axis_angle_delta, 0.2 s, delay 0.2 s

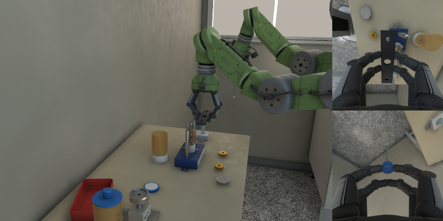R 537 -414 250, 31 -15 -94, 43 90 0, 17, tips 18 -16 131, 18 17 131, -18 5 130, -18 -6 130. L 498 3 171, 1 0 -100, 98 22 1, 24, tips 19 20 146, 18 -20 146, -18 -21 145, -18 20 145. Base. Camera 119 941 519, 47 -83 -31, -87 -49 0

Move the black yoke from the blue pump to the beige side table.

right position: -0.1 0.0 0.1; rotation: -0.40 -0.92 -0.04 0.1; gripper: 0.3; thumb: 0.0 1.4 -0.9; index: 0.2 -2.3 -1.6; middle: 0.0 -2.1 -1.5; ring: 0.0 2.0 -1.5
left position: -5.4 -1.7 -7.4; rotation: 0.87 0.37 -0.34 0.6; gripper: 0.9; thumb: 0.0 -1.6 -0.6; index: 0.0 2.4 -1.0; middle: 0.0 2.2 -0.9; ring: 0.0 -2.1 -0.9
base: 0.0 0.0 0.0
